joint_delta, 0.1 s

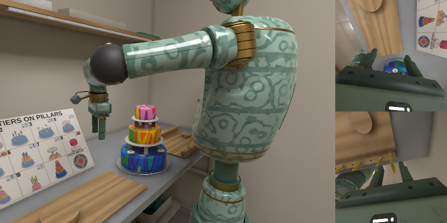R joints 24 107 -90 105 103 -25 15, 117 -584 936, 0 1 -100, -27 -96 -1, 42. L joints 78 33 -91 89 107 -98 -43, 484 167 1031, 1 2 -100, 76 -65 0, 76. Torso joints 473. Base. Camera 53 824 1292, 24 -95 -21, -96 -26 6

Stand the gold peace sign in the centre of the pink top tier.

R493472492476487517504481 B500500500
